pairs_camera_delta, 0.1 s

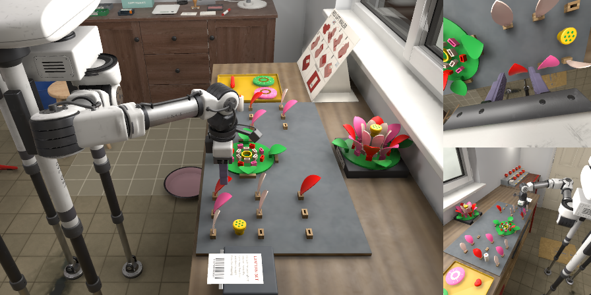R 7 70 1003, 3 82 57, -3 57 -82, 48. Base. Camera 733, -3 -82 -57

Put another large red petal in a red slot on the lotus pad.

position x=+2 y=+16 z=+11 rotation rx=+0.5 ry=+0.0 rz=-0.1 grip=+7 | base forward=+0 left=+0 turn_left=+0.0
